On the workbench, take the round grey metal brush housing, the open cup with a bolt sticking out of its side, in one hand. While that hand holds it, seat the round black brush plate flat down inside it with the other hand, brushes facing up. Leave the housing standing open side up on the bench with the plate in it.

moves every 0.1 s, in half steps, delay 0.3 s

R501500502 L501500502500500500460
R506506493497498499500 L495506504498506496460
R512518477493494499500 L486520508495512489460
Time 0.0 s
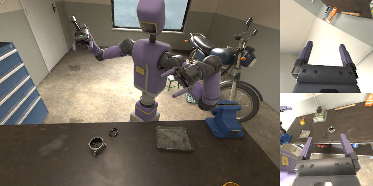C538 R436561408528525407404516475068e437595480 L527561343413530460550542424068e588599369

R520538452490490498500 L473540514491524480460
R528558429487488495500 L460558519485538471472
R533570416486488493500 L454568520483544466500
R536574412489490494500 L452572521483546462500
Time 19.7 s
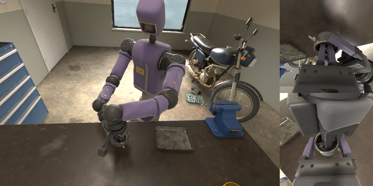C538 R489624331562531428424500435059e468612422 L488625333508598516413500549007e534581353

R486502504500506500500 L543458553e561466484
R469506503500516500500 L547464558e556468489
R446512502500526500500 L540470552e541480495
R429518503500532500500 L524480535
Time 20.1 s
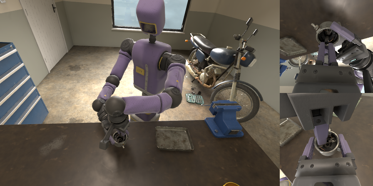C538 R488625331561531427423500436059e467612422 L494616340508599514413500549009e544576350

R422524501500534500500 L510490518
R435524500500530500500
R457524501500522500500
R477522503500512500500
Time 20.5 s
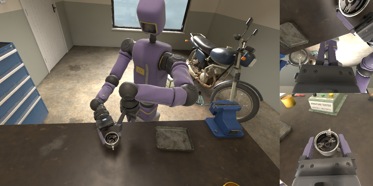C538 R473629331543531415411500455059e465614426 L499612347508599514413500549009e551573350

R493518505
R500512504
R502506505
R502500505
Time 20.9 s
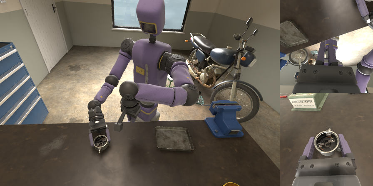C538 R467634330534531411406500465059e466615427 L500612347508599515413500549009e551573350

hold
hold
hold
hold
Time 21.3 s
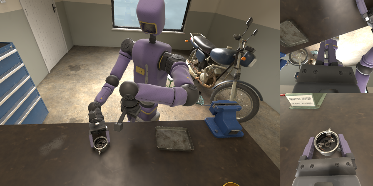C538 R467636330534531411406500465059e466615427 L500612347508599515413500549009e551573350

hold
L499498503
hold
hold
R502498504500500500510
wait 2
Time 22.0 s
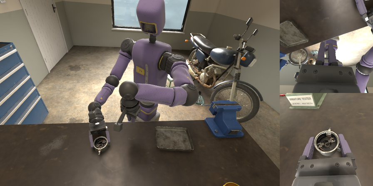C538 R467636330534531411407500465059e466615427 L499612347508599515413500549009e550573350

R501496506
hold
R497490512
R494482520
